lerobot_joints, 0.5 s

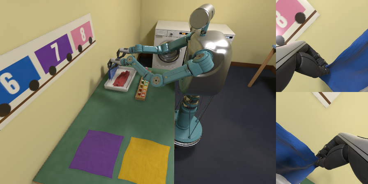R joints 62 8 -45 66 -10 -48 52, 755 -99 186, 57 0 -82, 82 -1 57, 0, tips 15 38 125, 22 50 126, 5 50 126. L joints 60 7 -40 67 -11 -47 47, 755 100 188, 58 0 -82, -82 0 -58, 0, tips 15 -36 125, 20 -50 125, 3 -49 126. Torso joints 287. Base. Camera 276 1053 818, 18 -73 -66, -97 -24 1
{"right_j1.pos": 62.1, "right_j2.pos": 8.4, "right_j3.pos": -45.4, "right_j4.pos": 66.2, "right_j5.pos": -9.5, "right_j6.pos": -48.3, "right_j7.pos": 52.2, "right_grip.pos": 0, "right_thumb_x.pos": 15.0, "right_thumb_y.pos": 38.1, "right_thumb_z.pos": 125.0, "right_index_x.pos": 21.6, "right_index_y.pos": 50.0, "right_index_z.pos": 125.5, "right_middle_x.pos": 4.6, "right_middle_y.pos": 49.9, "right_middle_z.pos": 125.8, "left_j1.pos": 59.8, "left_j2.pos": 6.6, "left_j3.pos": -40.1, "left_j4.pos": 66.7, "left_j5.pos": -10.9, "left_j6.pos": -47.2, "left_j7.pos": 47.5, "left_grip.pos": 0, "left_thumb_x.pos": 15.0, "left_thumb_y.pos": -36.2, "left_thumb_z.pos": 125.5, "left_index_x.pos": 20.2, "left_index_y.pos": -49.8, "left_index_z.pos": 125.4, "left_middle_x.pos": 3.3, "left_middle_y.pos": -49.3, "left_middle_z.pos": 126.3, "t1.pos": 287.3, "forward.pos": 0.0, "left.pos": 0.0, "turn_left.pos": 0.0}

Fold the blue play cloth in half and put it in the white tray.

{"right_j1.pos": 60.8, "right_j2.pos": 6.6, "right_j3.pos": -45.3, "right_j4.pos": 60.2, "right_j5.pos": -13.5, "right_j6.pos": -43.0, "right_j7.pos": 55.1, "right_grip.pos": 0, "right_thumb_x.pos": 16.9, "right_thumb_y.pos": 54.2, "right_thumb_z.pos": 119.4, "right_index_x.pos": 19.9, "right_index_y.pos": 38.9, "right_index_z.pos": 121.0, "right_middle_x.pos": 4.8, "right_middle_y.pos": 44.9, "right_middle_z.pos": 123.3, "left_j1.pos": 58.6, "left_j2.pos": 5.1, "left_j3.pos": -39.8, "left_j4.pos": 60.9, "left_j5.pos": -14.8, "left_j6.pos": -41.7, "left_j7.pos": 50.3, "left_grip.pos": 0, "left_thumb_x.pos": 16.5, "left_thumb_y.pos": -53.9, "left_thumb_z.pos": 119.6, "left_index_x.pos": 19.6, "left_index_y.pos": -38.1, "left_index_z.pos": 120.9, "left_middle_x.pos": 4.2, "left_middle_y.pos": -43.9, "left_middle_z.pos": 123.7, "t1.pos": 287.3, "forward.pos": 0.0, "left.pos": 0.2, "turn_left.pos": 0.0}
